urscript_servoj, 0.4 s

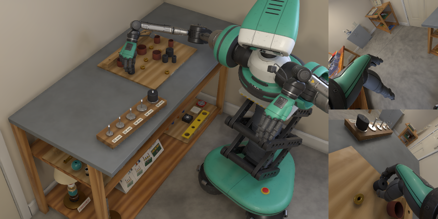R joints -28 60 65 81 98 -84 -60, 344 -646 44, 0 -1 -100, 91 42 -1, 32, tips 15 23 124, 24 70 125, 6 70 125, -10 40 64, -21 40 58. L joints 129 75 -69 125 91 -98 50, 441 250 308, 0 0 -100, -100 0 0, 96, tips 15 12 123, 21 -106 124, 4 -106 125, -13 -107 122, -28 -104 102. Torso joints 133. Base. Camera 1440 750 1337, -52 -54 -67, -73 69 1
servoj([-0.4847, 1.0482, 1.1379, 1.4168, 1.7032, -1.4610, -1.0477]) # right
rq_move(170) # right
set_thumb([0.015, 0.023, 0.124]) # right
set_index([0.024, 0.070, 0.125]) # right
set_middle([0.006, 0.070, 0.125]) # right
set_ring([-0.010, 0.040, 0.064]) # right
set_little([-0.021, 0.040, 0.058]) # right
servoj([2.2474, 1.3010, -1.1999, 2.1884, 1.5928, -1.7152, 0.8773]) # left
rq_move(0) # left
set_thumb([0.015, 0.012, 0.123]) # left
set_index([0.021, -0.106, 0.124]) # left
set_middle([0.004, -0.106, 0.125]) # left
set_ring([-0.013, -0.107, 0.122]) # left
set_little([-0.028, -0.104, 0.102]) # left
set_torso([0.133])
set_base([0.000, 0.000, 0.0000])

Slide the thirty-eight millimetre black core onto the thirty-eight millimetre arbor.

servoj([-0.4831, 1.0613, 1.1659, 1.4356, 1.6999, -1.4864, -1.0130]) # right
rq_move(211) # right
set_thumb([0.016, 0.032, 0.122]) # right
set_index([0.023, 0.064, 0.124]) # right
set_middle([0.006, 0.066, 0.124]) # right
set_ring([-0.010, 0.040, 0.060]) # right
set_little([-0.020, 0.040, 0.055]) # right
servoj([2.2472, 1.3024, -1.1998, 2.1886, 1.5930, -1.7146, 0.8763]) # left
set_base([0.000, 0.000, 0.0002])
